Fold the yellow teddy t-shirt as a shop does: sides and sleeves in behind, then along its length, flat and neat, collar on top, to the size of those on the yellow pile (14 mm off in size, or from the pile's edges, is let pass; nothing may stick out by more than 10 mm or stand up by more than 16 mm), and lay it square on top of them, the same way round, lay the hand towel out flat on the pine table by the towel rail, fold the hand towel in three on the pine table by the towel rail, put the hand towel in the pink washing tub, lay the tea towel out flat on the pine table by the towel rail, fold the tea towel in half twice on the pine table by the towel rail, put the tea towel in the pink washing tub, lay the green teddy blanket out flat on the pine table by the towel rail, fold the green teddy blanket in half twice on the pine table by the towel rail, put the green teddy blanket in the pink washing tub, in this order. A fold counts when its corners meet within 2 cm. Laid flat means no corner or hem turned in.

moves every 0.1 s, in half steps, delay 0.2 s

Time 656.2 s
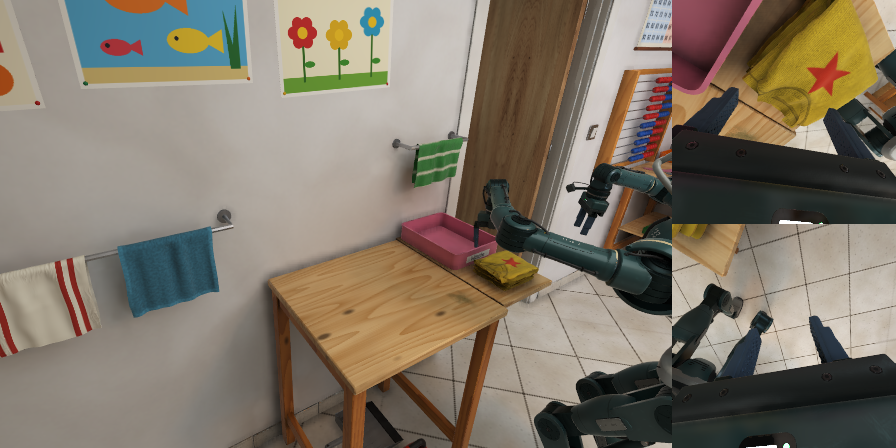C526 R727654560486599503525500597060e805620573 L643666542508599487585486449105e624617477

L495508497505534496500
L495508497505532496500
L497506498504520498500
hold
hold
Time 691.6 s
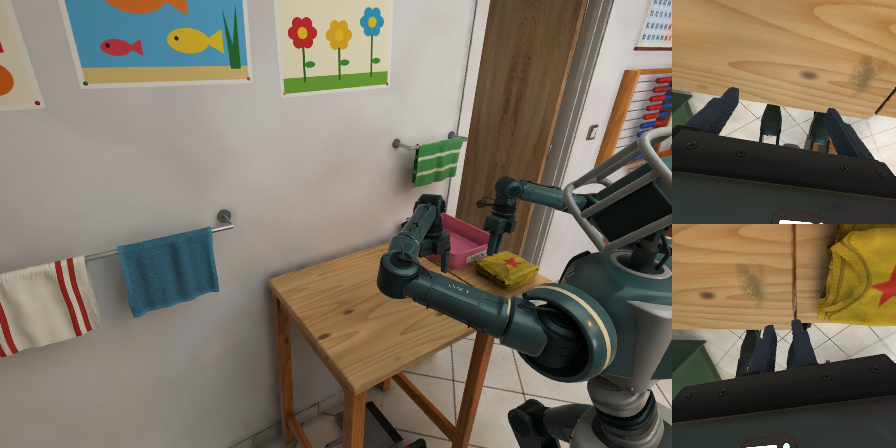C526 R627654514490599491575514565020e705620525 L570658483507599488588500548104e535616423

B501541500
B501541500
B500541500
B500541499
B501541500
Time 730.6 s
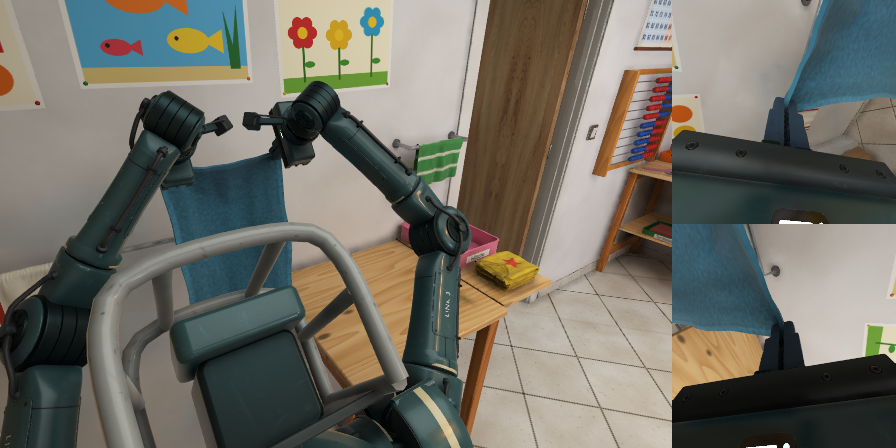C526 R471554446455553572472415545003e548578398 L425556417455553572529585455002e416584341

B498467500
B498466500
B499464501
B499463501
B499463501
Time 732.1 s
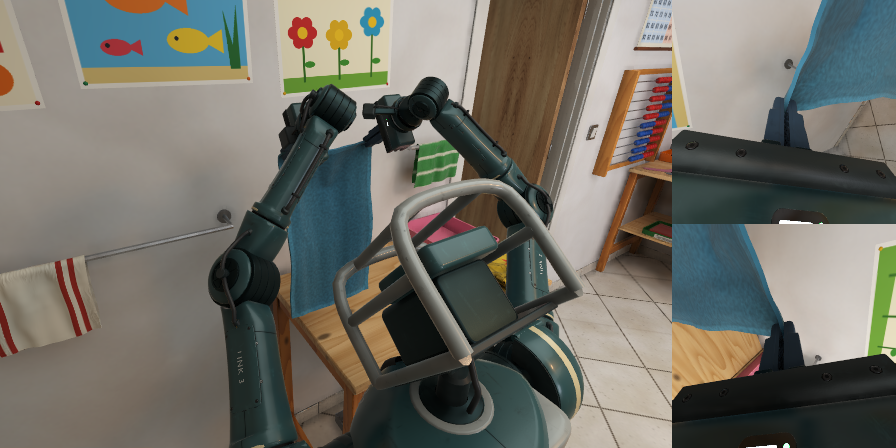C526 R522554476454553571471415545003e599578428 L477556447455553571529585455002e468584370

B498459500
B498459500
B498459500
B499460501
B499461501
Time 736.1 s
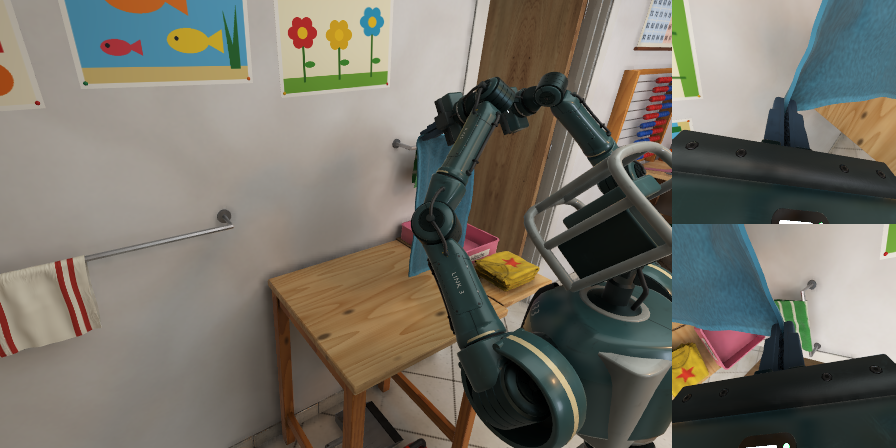C526 R604554523454553571471415544003e682578477 L558556494454553571529585456002e552584418

hold
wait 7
R496502502 L496502502
R472508513505500503500 L471508515505500503500
R446516525510502507500 L445516526510502507500
R430522531513502509500 L429522535512502508500
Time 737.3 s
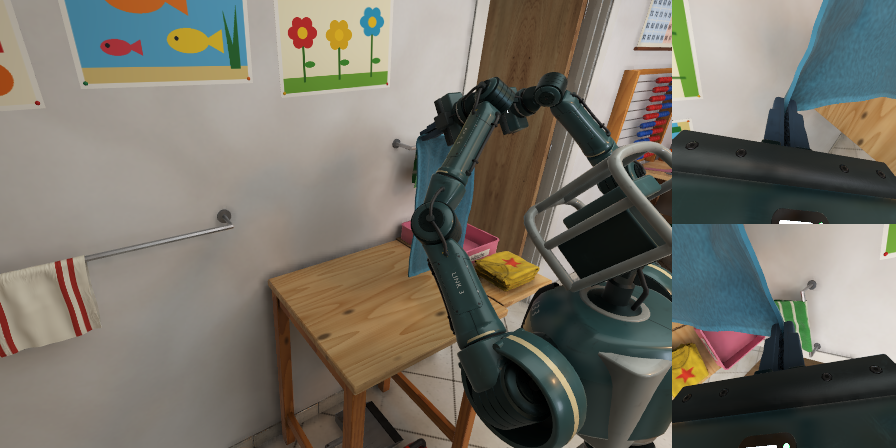C526 R603554524453553571471415544003e682578477 L558556494454553571529585456002e552584418

R431520534513500509500 L429520535513502509500
R434518531513500509500 L435518534513502509500
R436518530515502510500 L434518531515500507500
R433520530516502508500e466508509 L432520532515500507500
R434520531515500507500e462508507 L431520534513502509500
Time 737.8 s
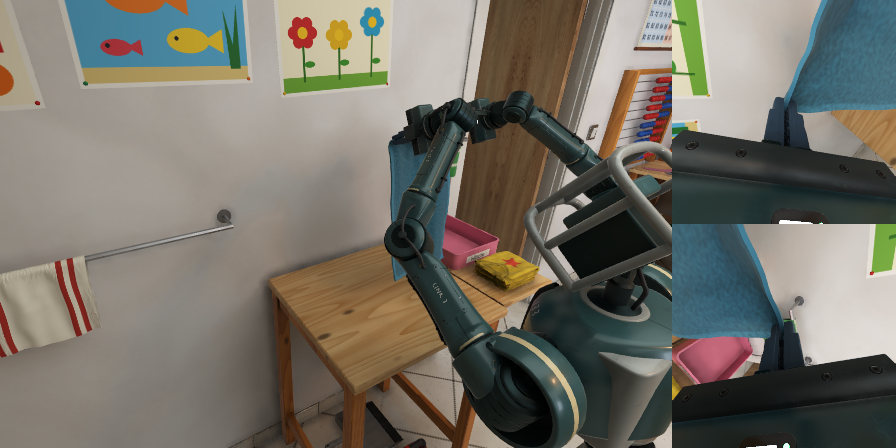C526 R585560532451540577478409534003e674581481 L540562503451541577522591466002e540593419

R434518531513500509500e458510506 L433520533515502510500
R436518530513502509500 L433520533513502509500
R436518530515502510500 L433518533513502509500
R436518530515500510500 L434518531513502509500
R442520534513500509500 L441522536513500509500
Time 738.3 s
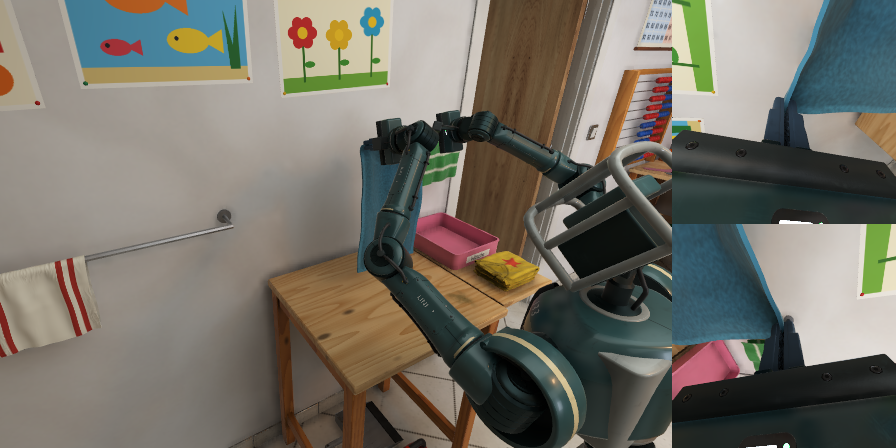C526 R565565541450525583487403521003e660584483 L520567513450526583513597478002e528605417

R452522538512500508500 L451524540512500508500
R457522541510500507500 L457522541510500507500
R457522541510500507500 L458522539511500505500
R455522540510500507500 L456522538511500505500
R455522540512500508500 L455524540510500507500
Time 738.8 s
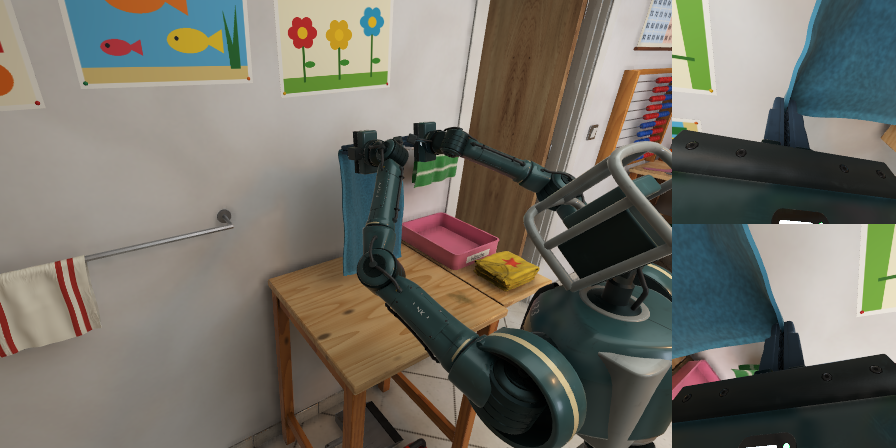C526 R553571550449515584492401513003e650589484 L507573522449515585507599487002e527611418

R456522538512500508500 L457522541512500508500
R457522537511500505500 L459522538510500507500
R468516527508500503500 L469518525507500504500
R482510517505500503500 L483510515505500503500
R491506511 L490508512
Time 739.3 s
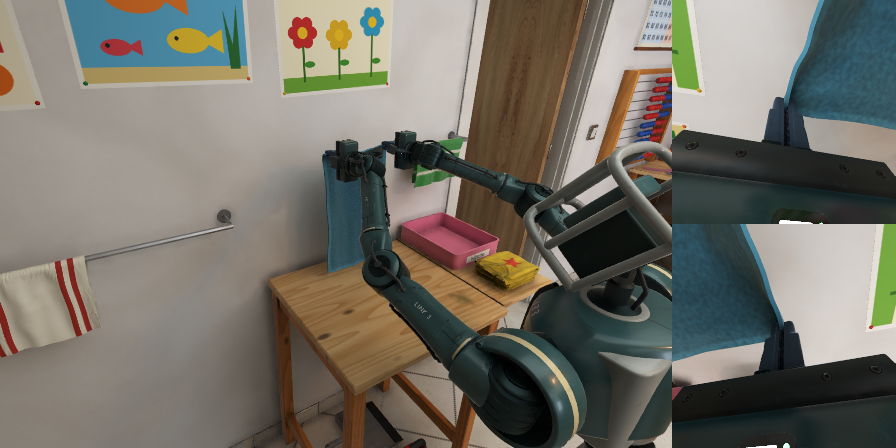C526 R541577561448504585497400503003e636597483 L495579533448505585502600496002e530613420

R490508512503500502500 L490508512503500502500
R487508513503500502500 L487508513503500502500
R488508511503500502500 L488508511503500502500
R494504506 L494504506
hold
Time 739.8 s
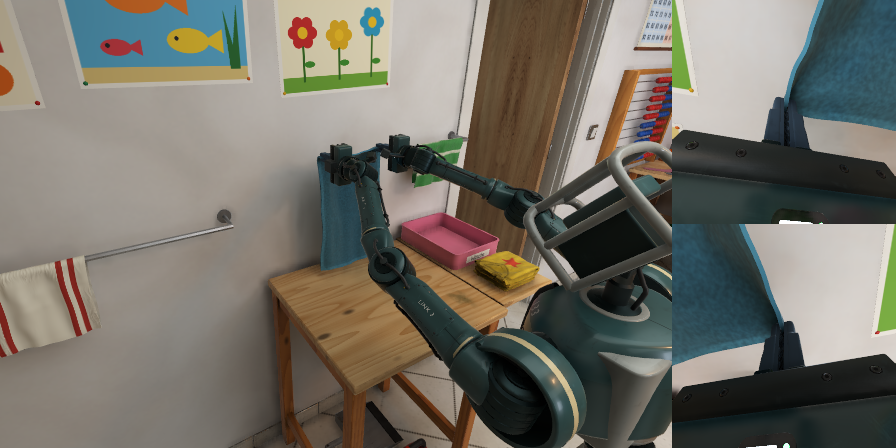C526 R538579564448501585500400501003e629600480 L492582537448501586501600499002e533612422

hold
hold
hold
hold
hold
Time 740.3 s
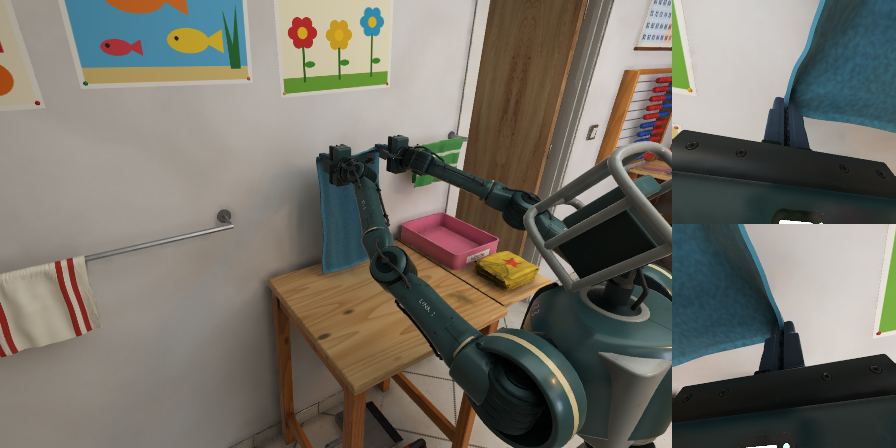C526 R537580565448500586500400500003e627601480 L491582537448500586500600500002e534612423

hold
hold
hold
hold
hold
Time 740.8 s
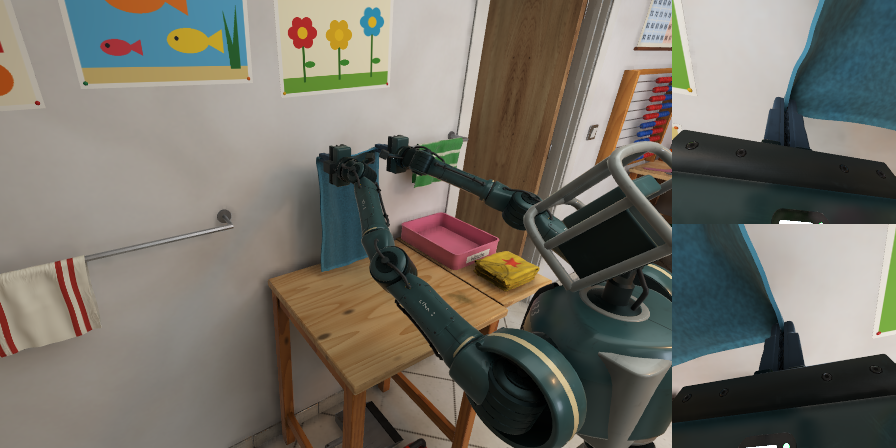C526 R537580565448500586500400500003e627601480 L491582537448500586500600500002e534612423

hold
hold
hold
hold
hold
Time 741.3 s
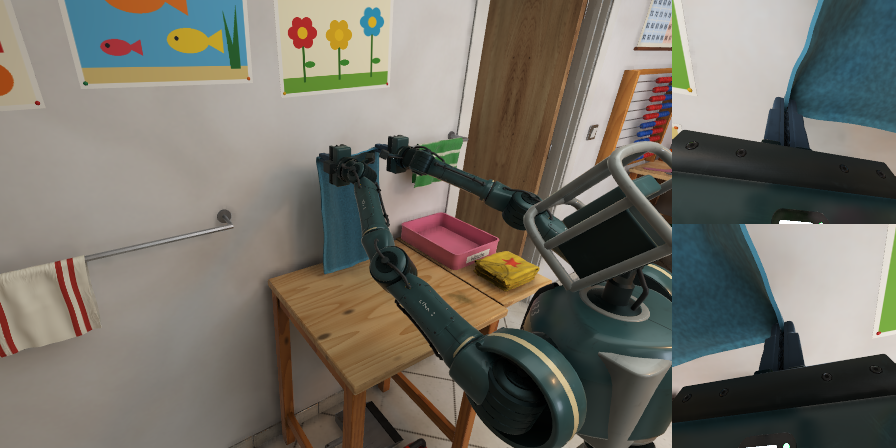C526 R537580565448500586500400500003e627601480 L491582537448500586500600500002e534612423

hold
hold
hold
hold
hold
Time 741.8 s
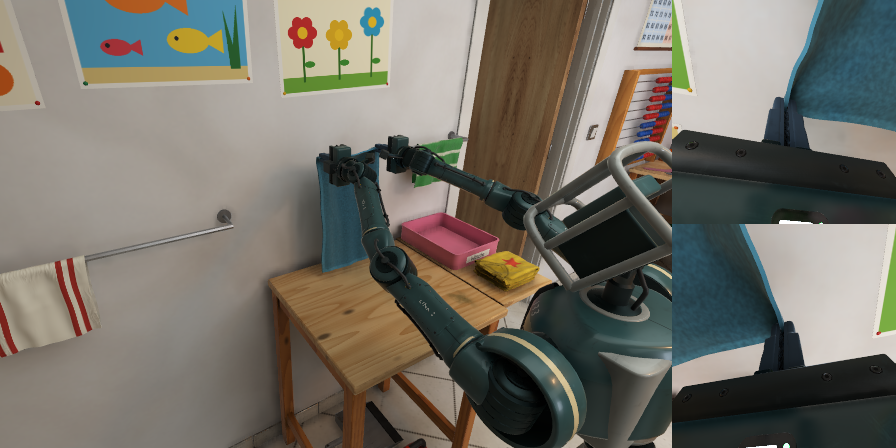C526 R537580565448500586500400500003e627601480 L491582537448500586500600500002e534612423

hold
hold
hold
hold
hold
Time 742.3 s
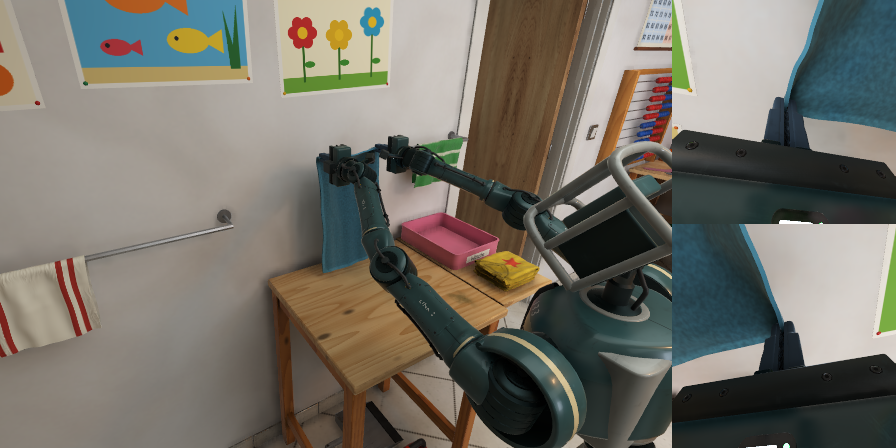C526 R537580565448500586500400500003e627601480 L491582537448500586500600500002e534612423

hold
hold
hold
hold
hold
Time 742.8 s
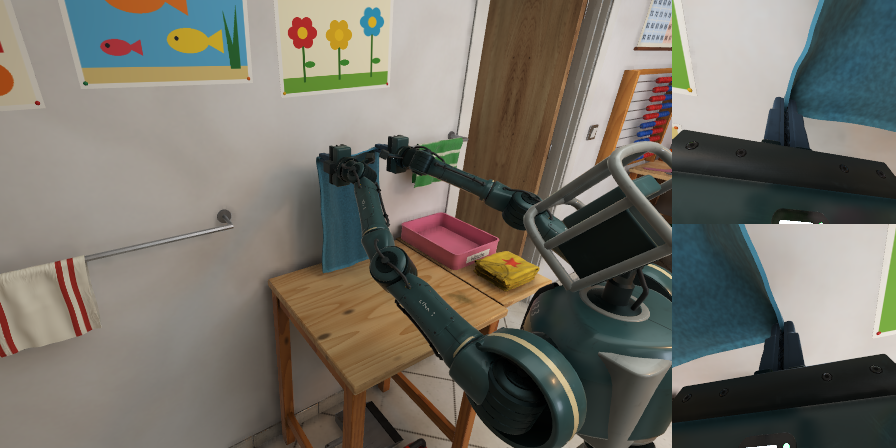C526 R537580565448500586500400500003e627601480 L491582537448500586500600500002e534612423

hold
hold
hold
R500514500 L500512500
R501526498 L501526498
R500534500e518504512 L500534500
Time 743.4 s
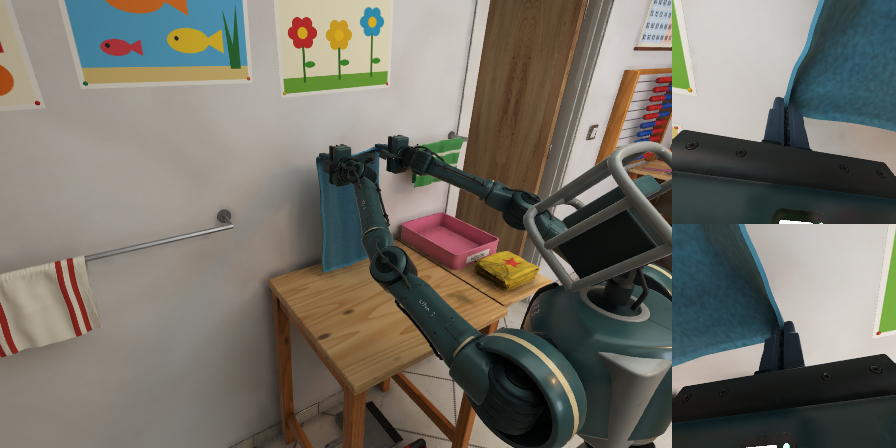C526 R537580565448500586500400500003e627601480 L491582537448500586500600500002e534612423

R502532497 L501534498
R508536488 L508538488498500499500
R513542480497500498500 L513542480
R515544476 L514544475497500498500
R517544473497500498500 L515544474495500497500
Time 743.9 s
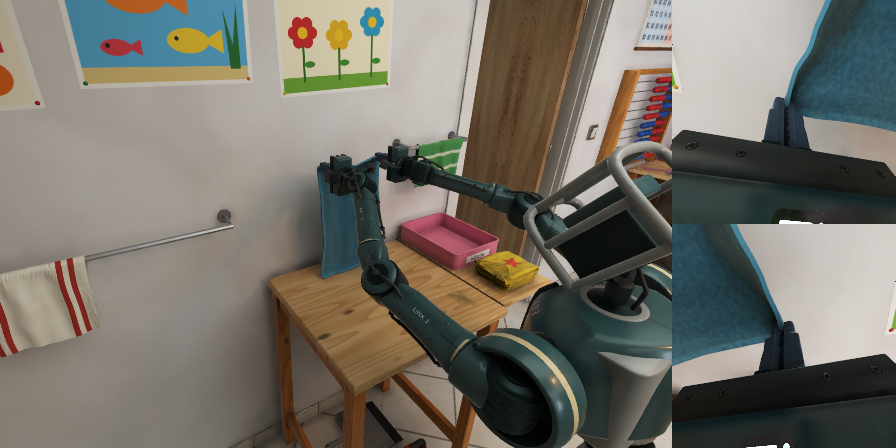C526 R538588564448500585500400500003e633603484 L492590536448501586500600499002e529621421

R523554465495500497500 L521552464495500497500e463544469
R528562454492500495500 L527560455493500496500
R531566449492500495500 L530564450492500495500
R533564450492500495500 L531564449492500495500
R533564450491500496500e540508512 L531566449492500495500
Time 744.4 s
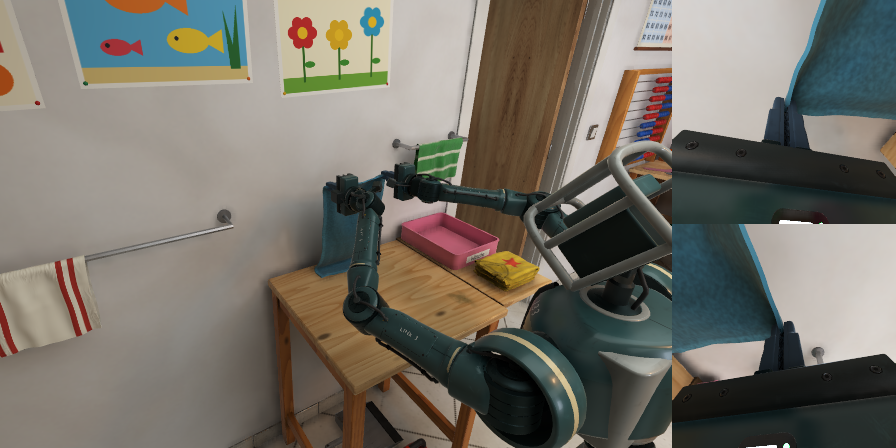C526 R544604553448507585496400506003e648606491 L498606525448507585504600494002e517636411

R531566449491500496500 L530566450492500495500
R531564449492500495500 L530566450492500495500
R531566449492500495500 L531566449492500495500
R534568443488500492500 L534568443488500492500
R537570438485500490500 L536570440485500493500
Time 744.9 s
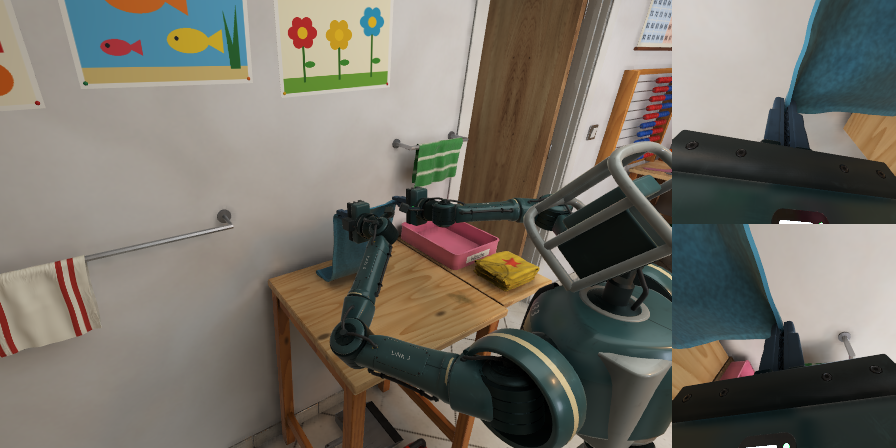C526 R553621539448515584492401513003e657610494 L507623511449515585508599487002e512649401

R540572435485500490500e521510504 L537570438484500492500
R538572437485502490500e517510504 L538572437483500489500
R538570437485502490500e517510504 L538574437483500489500
R538572437483500489500 L538574437485500490500
R540572435483500489500 L538572437485498490500
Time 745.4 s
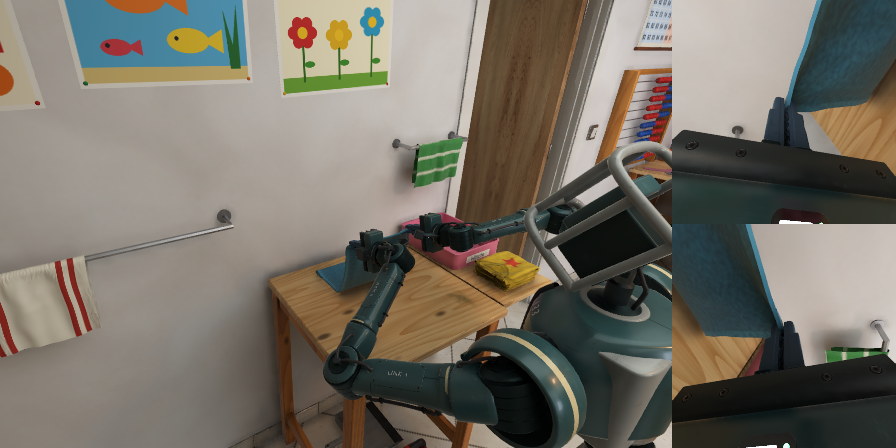C526 R562638524450528582486404524003e663613495 L516640496451528582515596476002e510656393

R540570435485500490500 L538572437482498491500
R540568435485500490500 L538570437484500492500e499520468
R540568435487500491500 L538570437485500490500
R540568435487500491500e494520501 L540568435485500490500
R540566435487500491500 L540568435484500492500
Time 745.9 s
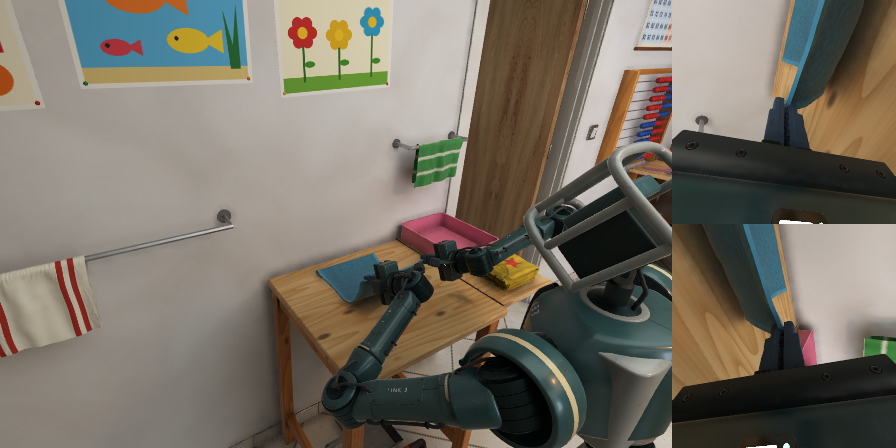C526 R574659505453545576477411538003e665619496 L528661477453544577523590462002e509666381

R540564435487500491500 L540568435485500493500
R540564435487500491500 L540566435487500491500
R537554438488500492500 L536556440490500493500
R534544443492502495500e481522500 L534546443492500495500
R532540447493502496500 L533540445493500496500
